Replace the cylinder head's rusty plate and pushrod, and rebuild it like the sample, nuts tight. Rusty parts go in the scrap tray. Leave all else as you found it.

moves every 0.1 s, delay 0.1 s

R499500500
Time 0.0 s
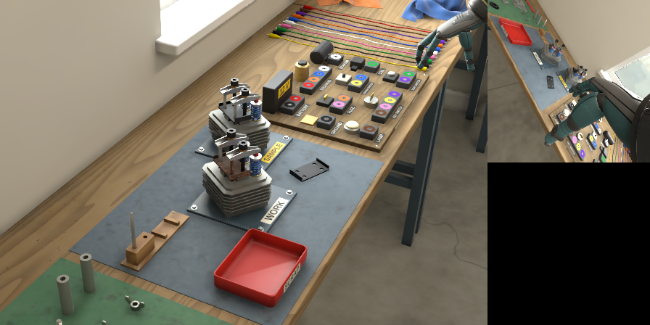C533 R604654579500600500401500513081t513490603i518589604m503590605e663613509

Rm500499500
Ri498500500m500484499
Ri496500500m500463488
Ri496500500m501453468
Ri497500500m502464463
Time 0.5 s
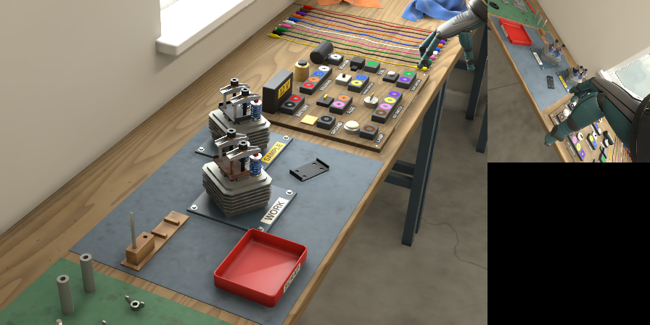C533 R604654579500600500401500513069t513490603i515589604m504553593e663613509

Rm501484473
hold
Rm500498494
Rm500499495
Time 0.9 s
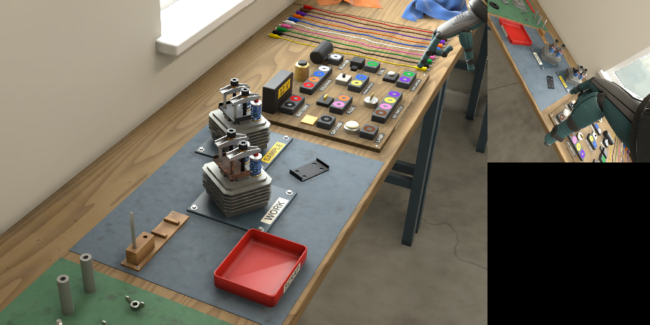C533 R604654579500600500401500513061t513489603i513589604m505537566e663613509

R500497501
R500490501e500491500
R499481501e500482500
R499473500e500474500
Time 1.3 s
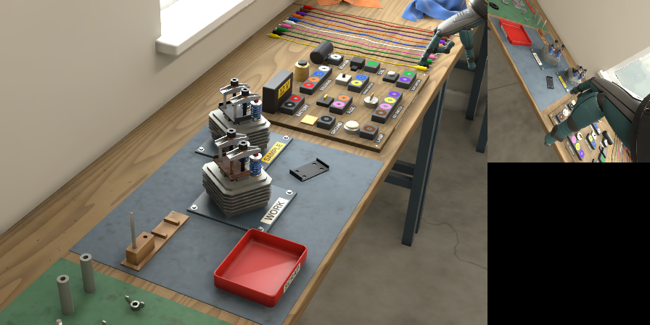C533 R604651580500600500401500513060t513489603i513589604m505536562e663611509

R499470500e500473500
R499471500e500474500
R499477500e500475500
R499486501e500480500
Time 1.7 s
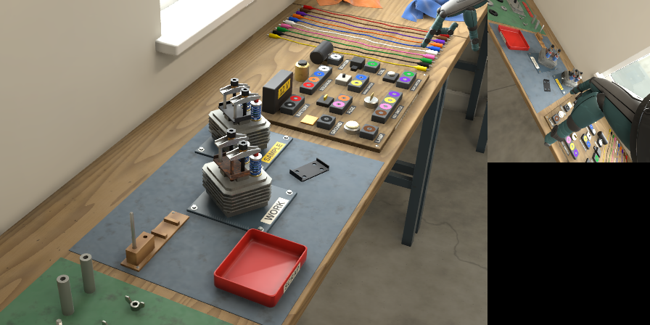C533 R604641579500600500401500513060t513489603i513589604m505536562e663602509

hold
hold
hold
hold
hold
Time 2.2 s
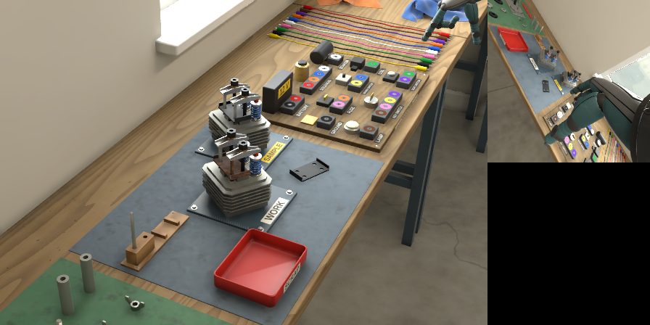C533 R604640580500600500401500513060t513489603i513589604m505536562e663599509

B502501498
B509506491
B520514478
B533522465
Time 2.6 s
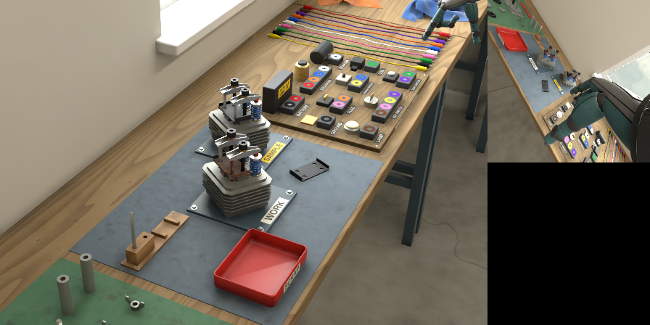C533 R603640580500600500401500515060t513489603i513589604m505536562e660599508

B543528454
B551532446
B555535441
B556536441
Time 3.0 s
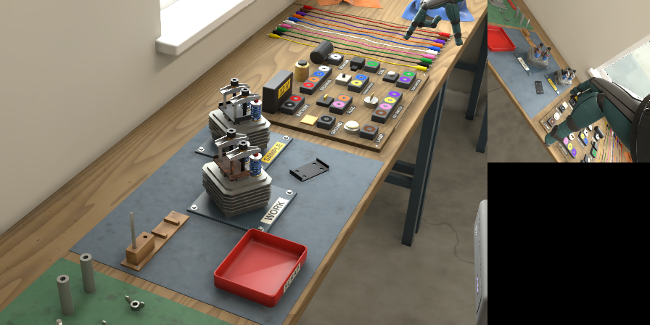C533 R592640580500600500404500529060t513489603i513589604m505536562e639599500

B554534444
B548530449
B539525458
R501500501 B527518470
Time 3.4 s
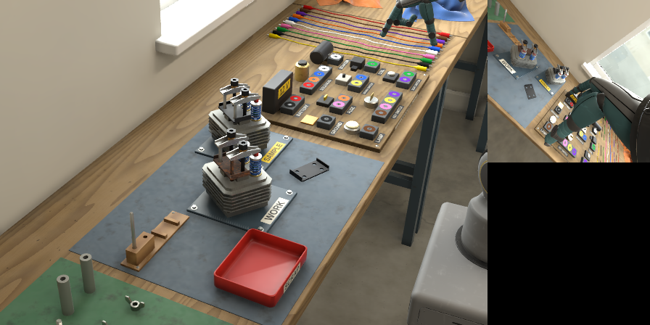C533 R581640581500600500409500542060t513489603i513589604m505536562e617599496

B515510484
hold
hold
hold
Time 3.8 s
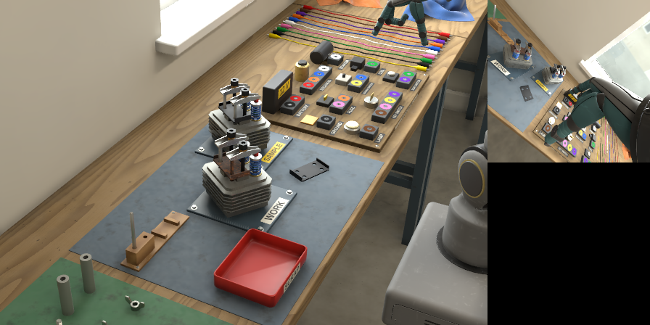C533 R580640582500600500411500545060t513489603i513589604m505536562e612599495

hold
hold
hold
R498499501
R493496503t500506501i500495501
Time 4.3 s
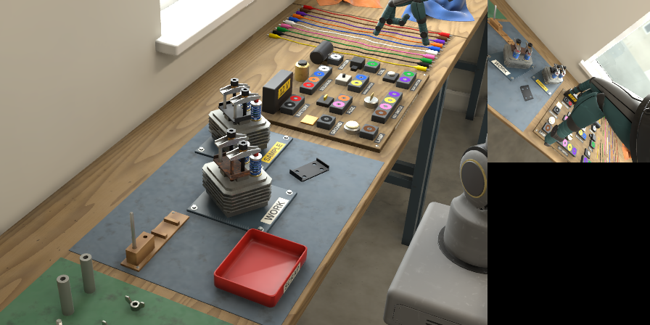C533 R580640582500600500411500545060t513489603i513589604m505536562e613599495

R484493506500501500500t500511501i500489501
R468492510500502500500t500512501i500488501
R453494514500503500500t500513500i500487500
R440497515500504500500t500512500i500487500
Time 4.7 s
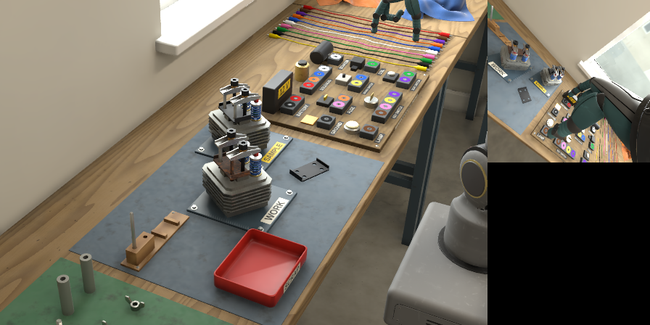C533 R573638584500600500411500546043t513501605i513577605m505536562e611599499

R434500515500505500500t500512500i500488500
R431502511500505500500t500513500i500488500
R430505507500506501500t500505500i500495500
R430507502501506501500t501521495i502480495m501500498
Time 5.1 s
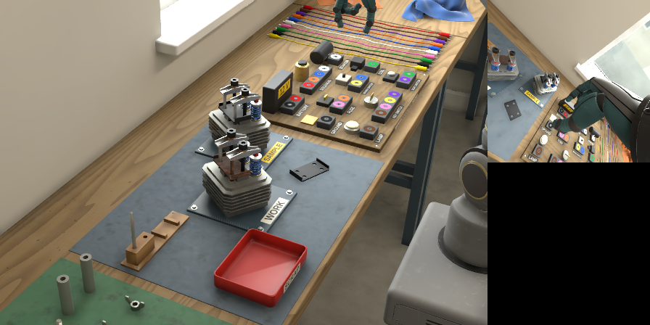C533 R551638589501600499414501551021t513515605i513562605m505536562e604599508

R431509498501507501500t500499500i500498500m500501500
R432511491501507500500t500501500i500499500
R435513484500508500500t499495502i498507502
R439515474500508500500m500500501
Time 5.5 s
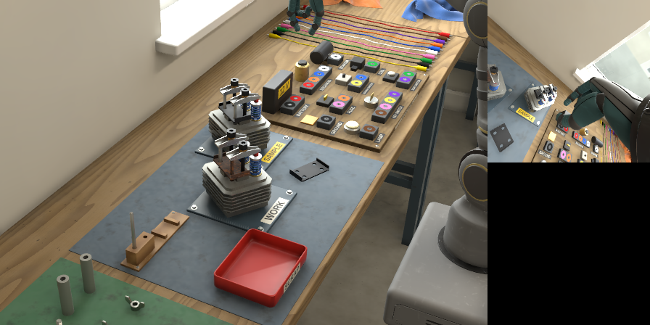C533 R527641588501600500419501558014t513520604i514556605m505537562e596602515

R445517465500509501500
R454519455501509501500i500501500
R464521448500509501500
R476522442500509500500
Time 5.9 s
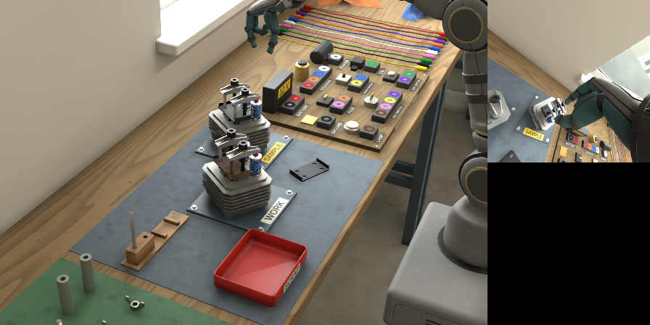C533 R508647576500600500425500566016t512519605i513559605m505537562e591602513

R486523439500508500500
R496523439500507500500
R503523443500506500500
R506520458
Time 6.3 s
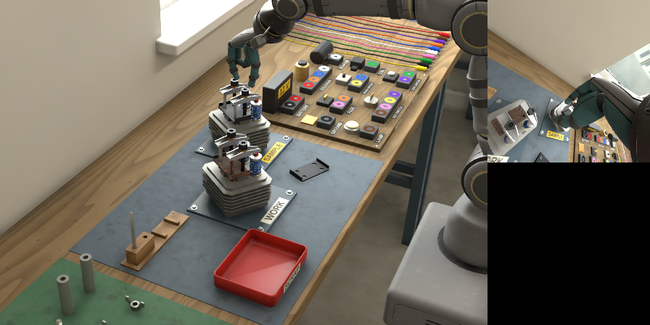C533 R503655555500600500432500573016t512519605i513559605m505537562e595600506

R505517473500503500500
R503511487
R501506494
R501502499499500500500
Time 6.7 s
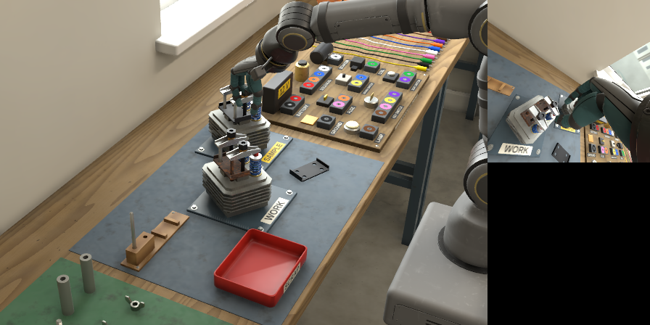C533 R504661545500600501434499575016t512519605i513559605m505537562e597600504

hold
hold
hold
hold
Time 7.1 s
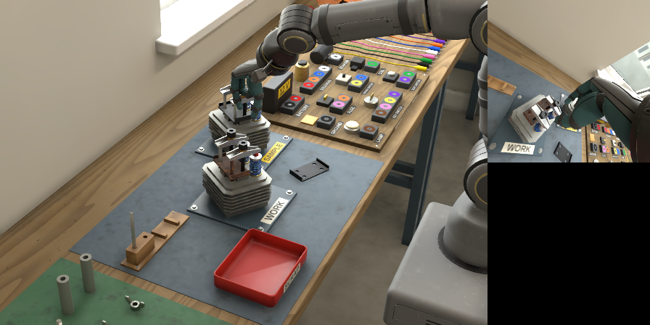C533 R504661545500600500434500575016t512519605i513559605m505537562e597600504

hold
hold
R500499501
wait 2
R499500501500506500500
R499501501500513500500
R499504501500524500500
R499507501500534500500
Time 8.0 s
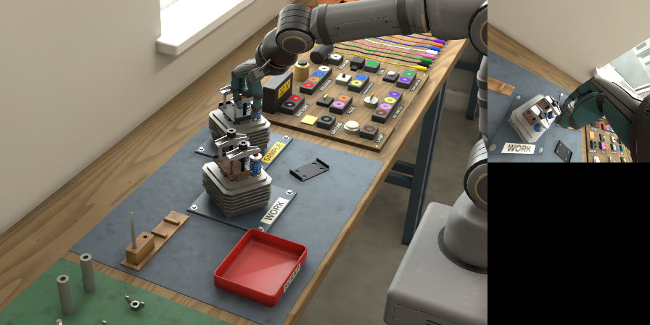C533 R504661545500600500441500581016t512519605i513559605m505537562e595600504

R498510501500544500500
R497513501500549500500
R497515501500552500500
R498517501501551500500
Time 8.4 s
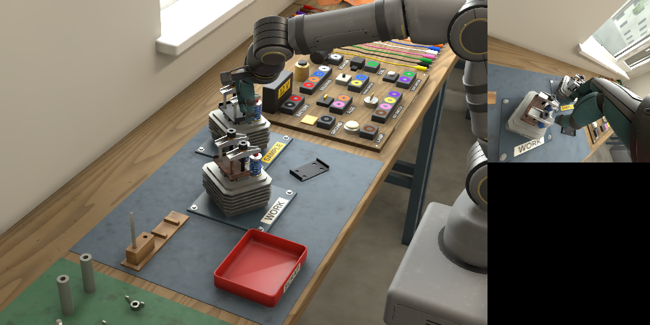C533 R503665546500600499489501599016t512519605i513559605m505537562e583604506

R498519500501549500500
R499520501501543500500
R499519500500532500500
R500516501500520500500
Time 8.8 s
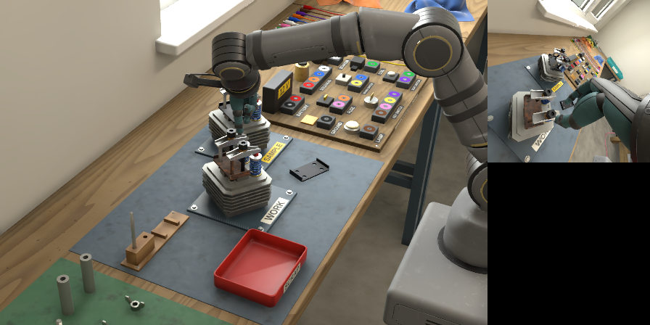C533 R503671546500600501544500590016t512519605i513559605m505537562e569613507

R500511501499510500500
hold
hold
R501500501500500500500
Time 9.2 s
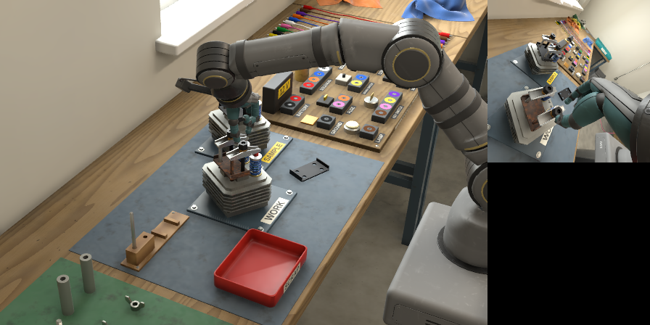C533 R502675546500600500556500583016t512519605i513559605m505537562e566615508

hold
hold
R500500500
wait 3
R500504501500501500500t500501500i500499500
R500509501500503500500
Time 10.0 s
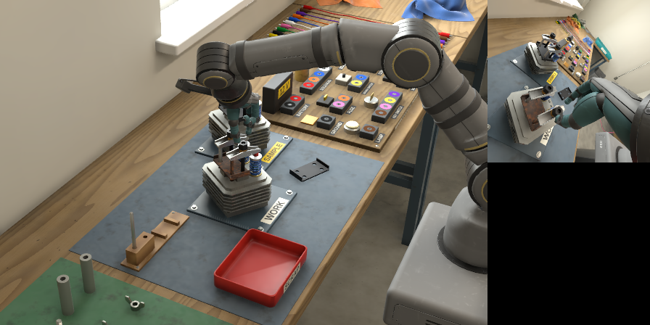C533 R503675545500600500556500583016t512520605i513559605m505537562e566615508

R501514501
R501514500
R501509500
R500504500
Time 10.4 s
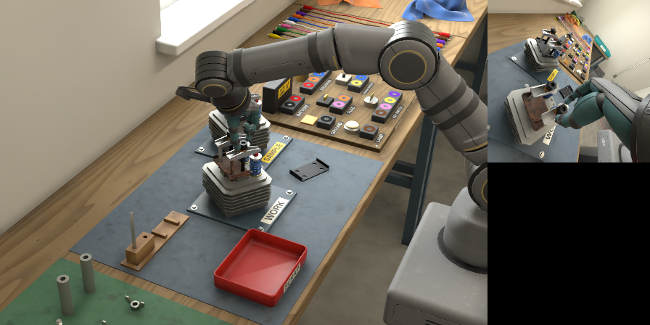C533 R503680545500600500558500582015t513520605i513558605m505537562e565616508

hold
R500500501
hold
Rt500504500i500498500
R500500501500499500500t500506500i500496500
Rt500506500i500495500
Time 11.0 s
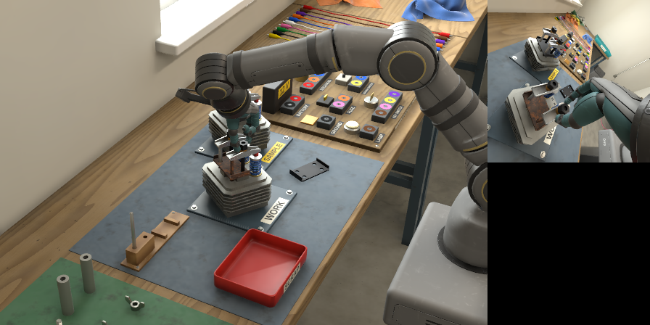C533 R503680545500600500558500582012t513522605i513558605m505537562e565616508

R500500501500497500500t500506500i500495500
R501499500500496500500t500506500i500495500
R501499500500494500500t500502500i500499500
R500499500500492500500t501511496i501490497m500500499
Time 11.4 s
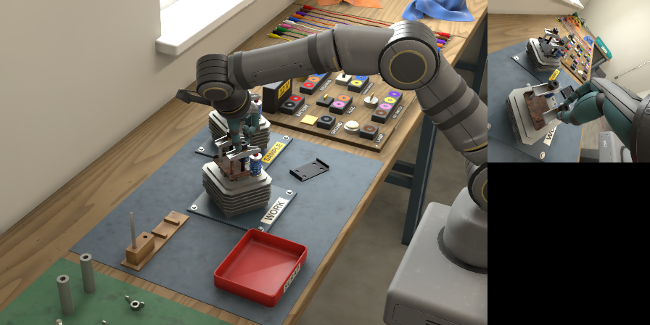C533 R503680545500600500555500584006t513527605i513554606m505537562e566615507

R500500501500486500500t502520491i503481492m500500497
R500500501500479500500t503527488i505474488
R501499501500469500500t502525488i505475488m500500497
R500499501500461500500t502526488i505475488m500500497
